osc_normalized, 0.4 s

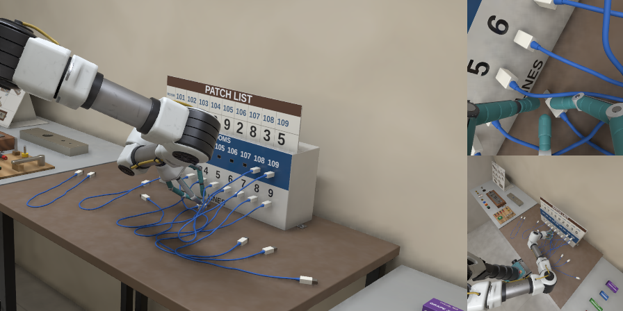R 674 -79 32, 71 -3 -71, -71 2 -71, 14, tips 0 -14 200, 12 7 200, -12 6 199. Base. Camera -512 -1253 646, 72 64 -28, 68 -73 7

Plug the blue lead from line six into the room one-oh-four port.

[0.002, -0.010, -0.004, 0.001, 0.001, -0.007, 0.81, 0.000, -0.016, 0.000, 0.015, 0.009, 0.000, -0.015, 0.008, 0.000, 0.000, 0.000, 0.000]
